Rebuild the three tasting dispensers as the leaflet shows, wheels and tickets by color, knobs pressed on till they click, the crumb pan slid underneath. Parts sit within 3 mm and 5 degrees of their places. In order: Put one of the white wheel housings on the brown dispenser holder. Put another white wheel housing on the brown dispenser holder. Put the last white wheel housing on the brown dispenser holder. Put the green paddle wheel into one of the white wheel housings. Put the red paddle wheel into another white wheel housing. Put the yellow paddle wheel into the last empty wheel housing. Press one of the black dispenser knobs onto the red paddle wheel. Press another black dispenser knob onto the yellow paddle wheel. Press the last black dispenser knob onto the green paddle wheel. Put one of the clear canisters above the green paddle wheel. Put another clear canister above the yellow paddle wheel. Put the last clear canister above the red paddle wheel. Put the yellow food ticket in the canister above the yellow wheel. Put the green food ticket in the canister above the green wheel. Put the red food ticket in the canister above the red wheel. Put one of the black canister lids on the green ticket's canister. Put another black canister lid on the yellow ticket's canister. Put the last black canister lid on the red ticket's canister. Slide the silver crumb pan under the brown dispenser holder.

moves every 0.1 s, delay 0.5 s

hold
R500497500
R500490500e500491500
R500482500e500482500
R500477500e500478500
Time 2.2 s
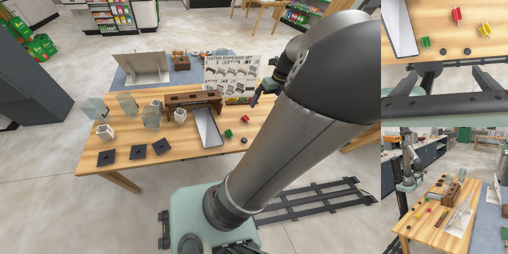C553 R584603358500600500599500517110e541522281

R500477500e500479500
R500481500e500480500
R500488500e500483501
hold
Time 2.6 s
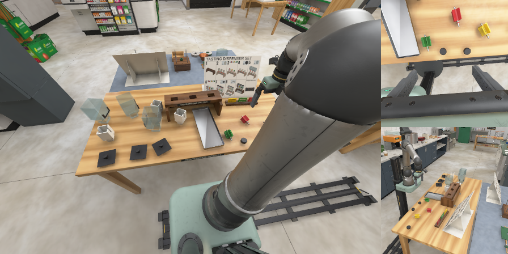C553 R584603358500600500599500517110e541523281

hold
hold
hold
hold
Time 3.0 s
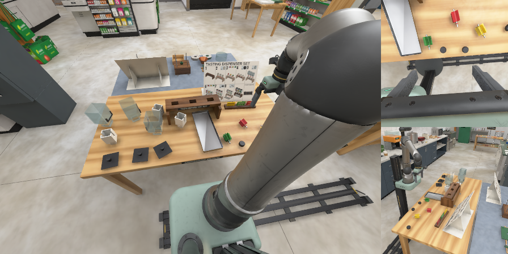C553 R584603358500600500599500517110e541523281

R493494502500501500500
R484490505500503500500
R470496510500505500500
R459505515500507500493
R452513517500508500500
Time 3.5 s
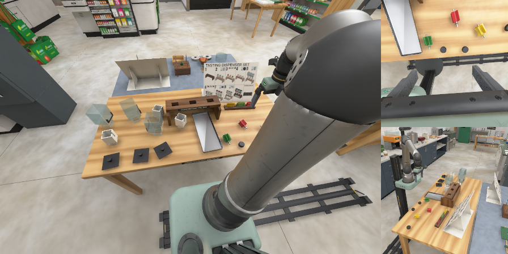C553 R584603358500600500599500517110e541522281

R450517516500508500488
R451520516500508500500
R451521517500507501493
R451522517500507501500
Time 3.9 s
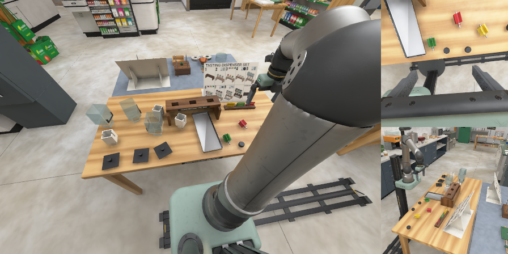C553 R576601360500600500599500512110e540522280

R452523516500508500493
R452523516501508500500
R453523516501508500497
R453524516500508501500
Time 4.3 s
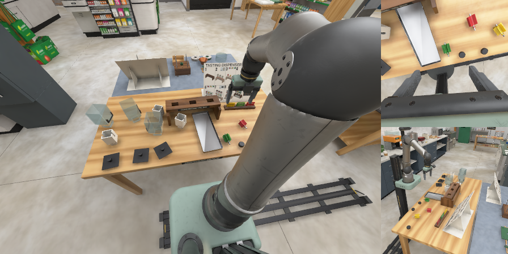C553 R557607366501600500600499501097e537522283

R453525516500508501500
R453526516500508500500
R453526515501507500500
R454527516501507500500
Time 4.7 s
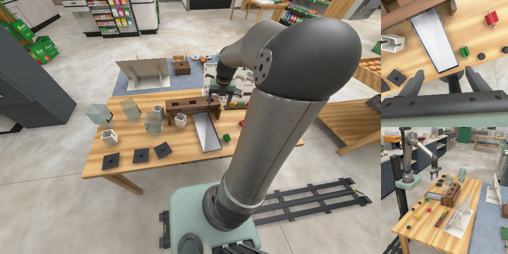C553 R533618374500600500599500488083e534524291

R456528515500508501500
R457530515500508501500
R460531514501507500500
R469528510501506500500
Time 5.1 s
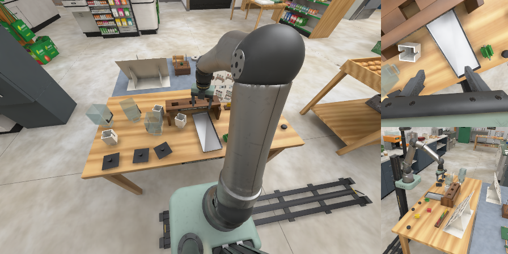C553 R512630381500600499597500475080e529529303

R481522506500504500500
R492512503500502501500
hold
hold
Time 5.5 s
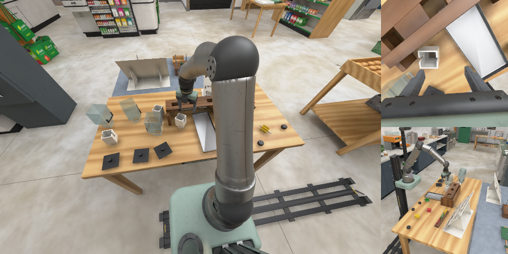C553 R492642388500600500593500464080e520537316

hold
R500512500
R501524500501501499500
R501529501
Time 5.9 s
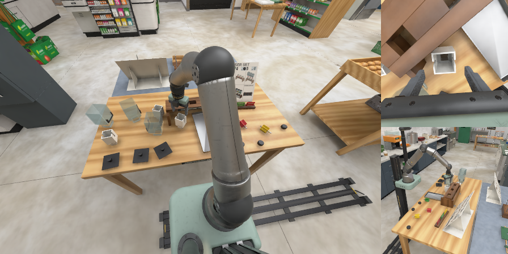C553 R483652391500600500591500458080e513543322

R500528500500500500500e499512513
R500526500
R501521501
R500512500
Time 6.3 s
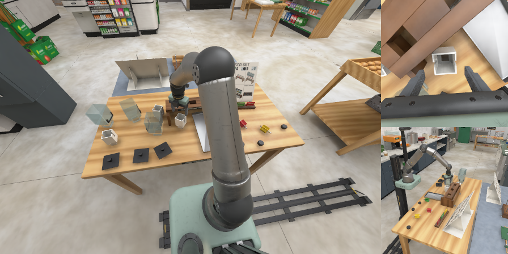C553 R482654391500600500591500458080e513544323

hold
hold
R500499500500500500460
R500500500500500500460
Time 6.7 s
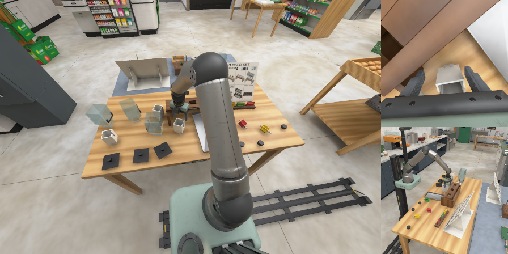C553 R483665391500600500590500457080e512549329

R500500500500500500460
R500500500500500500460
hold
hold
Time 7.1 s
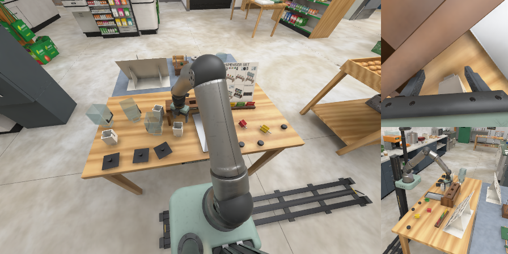C553 R483669391500600500590500457080e511550330

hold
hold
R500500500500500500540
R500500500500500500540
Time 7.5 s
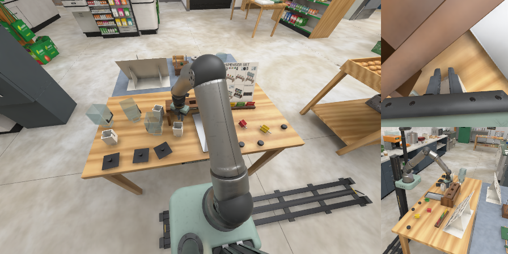C553 R483669391500600500591500457000e511550330

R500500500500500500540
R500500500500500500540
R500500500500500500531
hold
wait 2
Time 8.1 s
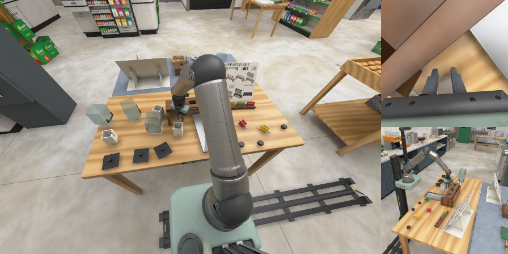C553 R483669391500600500591500457024e511550330

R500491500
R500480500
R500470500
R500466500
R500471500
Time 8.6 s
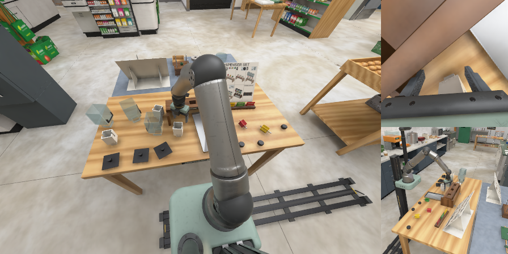C553 R483669391500600500591500457080e511550330

R500479500
R499490500
hold
R500500500
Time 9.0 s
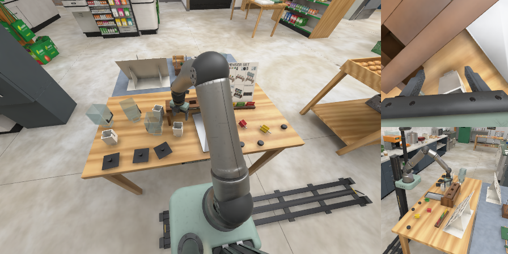C553 R483661391500600500590500457080e512547327

hold
R500500500500501500500
R500498499500504500500
R500496497500508500500
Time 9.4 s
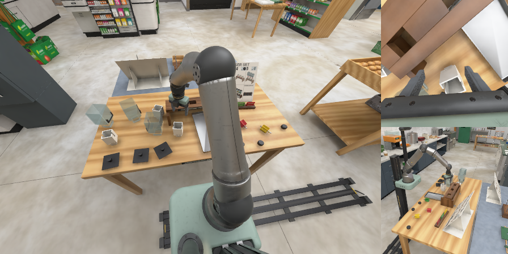C553 R483652391500600500590500457080e514543323

R499496493500513500500
R498498490500517500500
R497500489500519500500
R498501489500519500500
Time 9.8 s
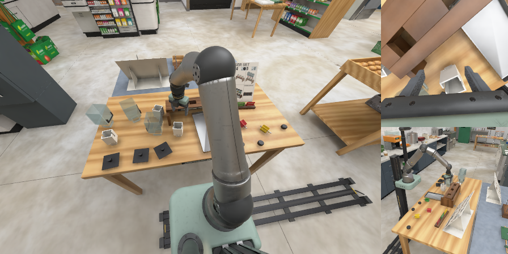C553 R483652391500600500590500456080e514543323

R497502489500519500500
R498503489500518500500
R498504489500518500500
R498504489500519500500
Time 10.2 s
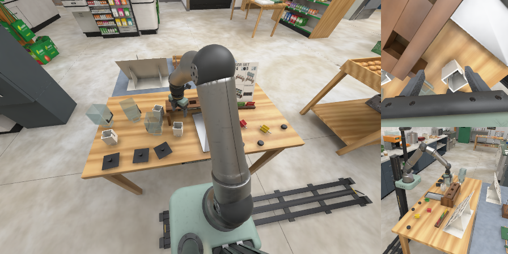C553 R482650388500600500578500438080e512541320

R498504489500519500500
R498504489500518500500
R498504489500518500500
R498505489500518500500
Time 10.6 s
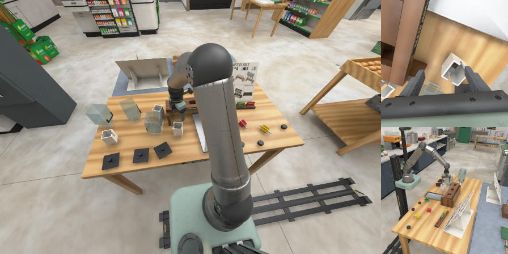C553 R481652383500600500557500418080e510539316

R498506490500518500500
R498507491500518500500
R498508494500516500500
R499511496500512500500
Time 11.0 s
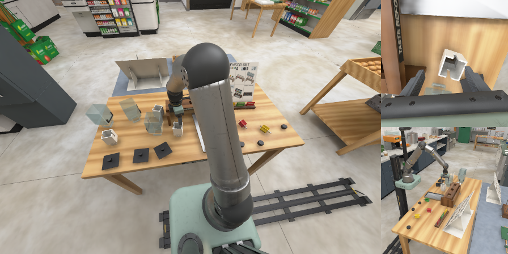C553 R480653378500600500531500405080e507538313

R500518498500506500500
R500525499
R500525500
R500521500500500500500
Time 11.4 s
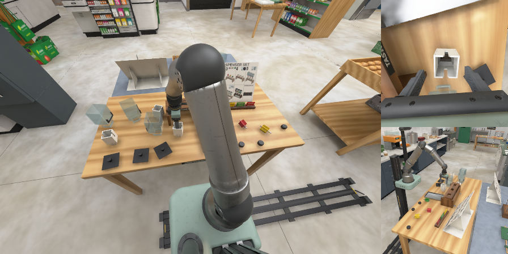C553 R479656374500600500504500400080e505537311

R500512500
hold
hold
R501500500500500500460
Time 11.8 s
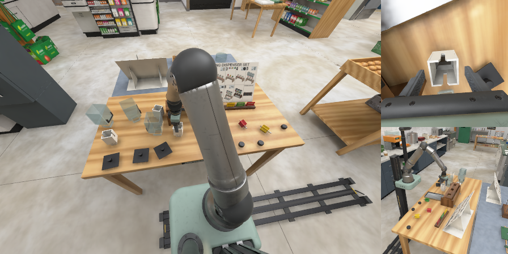C553 R479663373500600500496500400080e502540313

R500500500500500500460
R500500500500500500460
R500500500500500500490
R500500500500500500490
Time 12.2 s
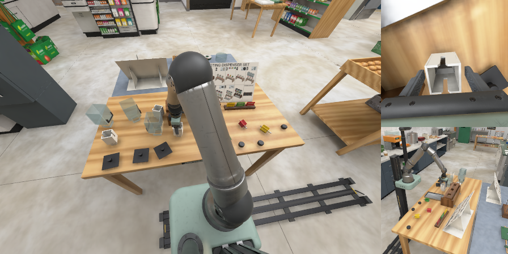C553 R479669373500600500496500400080e500543316

R500500500500500500490
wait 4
R501490500500497500500
R502480500500493500500
R505473501500488500500
R509470502500484500500
R513470503500482500500
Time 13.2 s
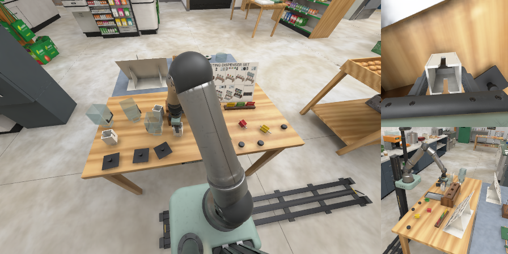C553 R479669373500600500496500400057e500543316

R517472505500482500500
R520475508500482500500
R522477509500482500500
R524479511499483500500
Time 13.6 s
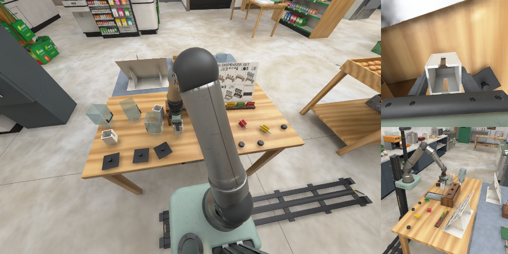C553 R481662373500600500506500400057e503539313

R524481513500483500500
R524484515500482500500
R524484517500482500500
R524485518500482500500e515501507
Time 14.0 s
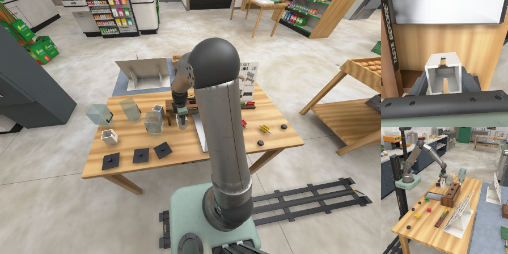C553 R488649376500600501534501406057e512534309

R524486519500482500500e515502508
R524488520500483499500
R522489521500483499500
R521490523500482500500
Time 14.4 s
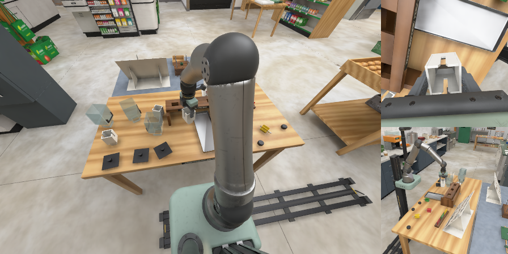C553 R497642380500600500555501416057e518532308

R522490524500482500500
R522491524500482500500
R520492525501482500500
R520493526501482500500
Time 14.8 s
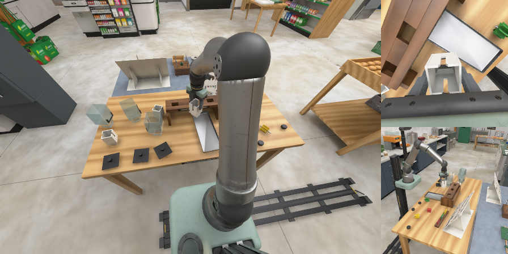C553 R508635389500600500576500435057e524533311

R520494526500483500500
R519496527500483500500
R518497528500482500500
R517499528500482500500
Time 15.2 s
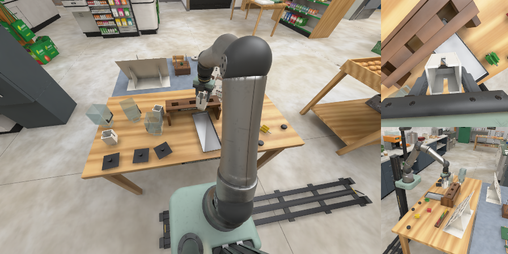C553 R518630400500600500592500461057e529537317

R515502526501484500500
R510506519501487500500
R506508511500491500500
R502505505
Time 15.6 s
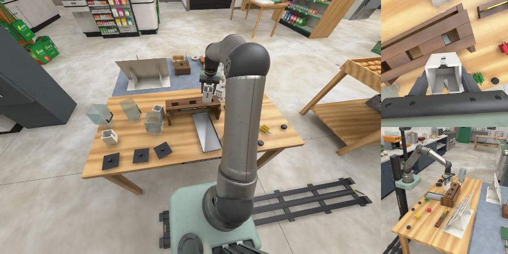C553 R527628412500600500599500488057e533543326

R500502502500499500500
hold
hold
R501504499
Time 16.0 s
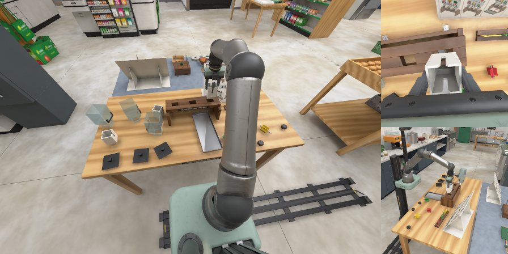C553 R533629423500600500599500512057e537551334

R501509499
R500512499
R500512500
R500513500
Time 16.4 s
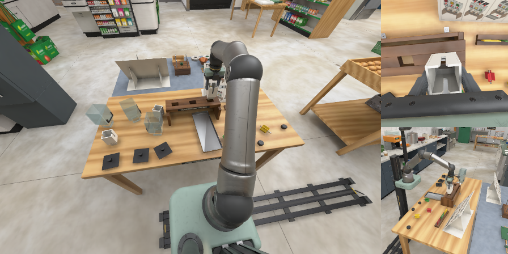C553 R534630424500600500599500516057e538553336

R500516500
R500517500
R500516500
R500509500
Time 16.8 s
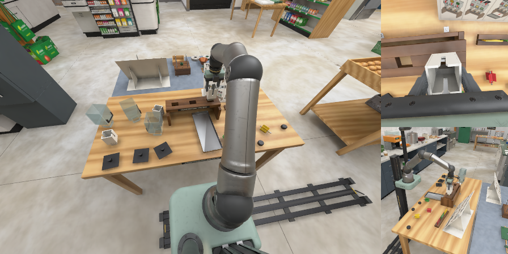C553 R534634424500600500599500516057e538553336

hold
R500500500
hold
R500500500500500499515
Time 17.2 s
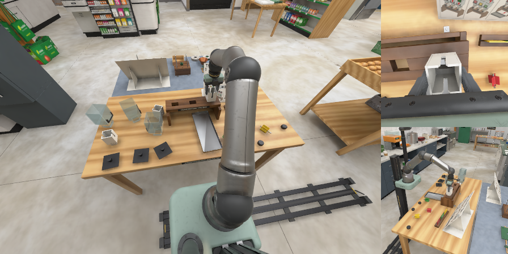C553 R534640424500600500599500516057e538555337

hold
hold
hold
hold
hold
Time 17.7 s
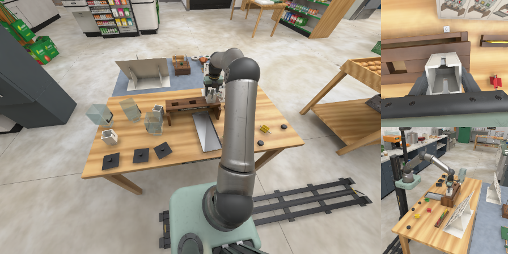C553 R534643424500600500599500516057e538556338

R500487500
R500475500
R496472499501498500500
R490476499500495500500
R476482498500490500500
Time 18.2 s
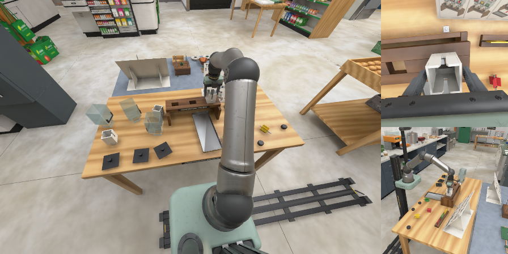C553 R534643424501600500599499516072e538556338

R463490496500487500500
R453499494500485500500
R449505493499483500504
R448507494499483500500
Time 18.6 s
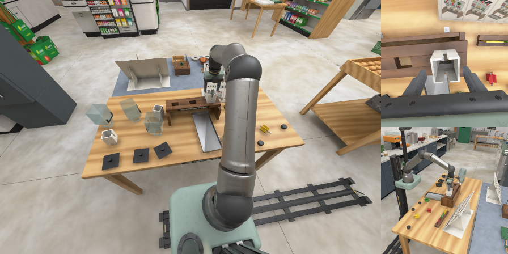C553 R533633424501600501598499518072e537553336

R447509494500483500506
R448511494500483500500
R448512494500483500500
R449513494500483501500
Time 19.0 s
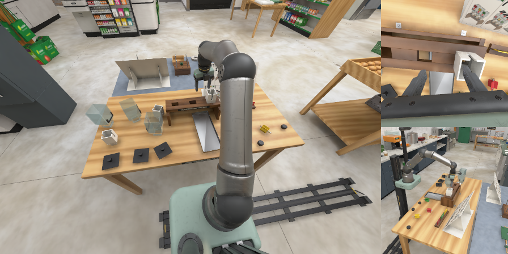C553 R519630422500600501594499535072e532551334

R449514494500483501500
R449515494500482500500
R449516494500483500500
R450517494500483500500
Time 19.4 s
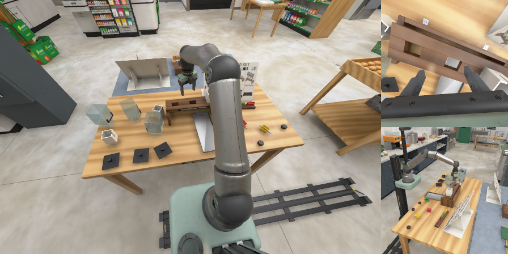C553 R493634419501600500579499561078e523553336

R451518494500483500500
R452521494500483500500
R456523495500484500500
R467522496500487501500
